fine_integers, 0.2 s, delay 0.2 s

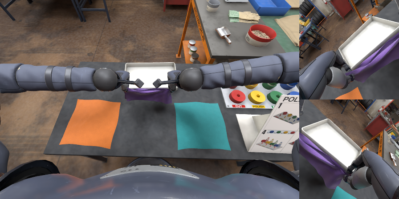R 473 -100 990, 0 0 -100, 99 13 0, 0, tips 15 35 124, 17 50 125, 7 45 63, -10 43 56, -22 42 51. L 472 110 989, 0 0 -100, -99 12 0, 0, tips 16 -39 123, 16 -54 124, 7 -45 63, -10 -43 56, -22 -41 51. Base. Head 0 60. Camera 117 0 1504, 50 0 -87, 0 -100 0
47259,-10044,99003,20713,23604,-24,0,1461,3535,12381,1719,4953,12491,667,4510,6277,-1008,4302,5601,-2189,4210,5094,47195,10958,98915,20854,-23487,-63,0,1568,-3901,12336,1643,-5399,12438,676,-4485,6299,-1006,-4275,5579,-2164,-4134,5105,0,0,0,-7,10486

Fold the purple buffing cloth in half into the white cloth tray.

48230,-10126,98589,20709,23608,-13,0,1861,6258,11237,2204,2356,11077,667,4480,6332,-1027,4329,5591,-2151,4211,5092,48086,10844,98496,20999,-23438,33,0,1875,-6395,11220,2146,-2991,11217,669,-4449,6342,-1064,-4225,5609,-2091,-4048,5176,0,0,1,-7,10469
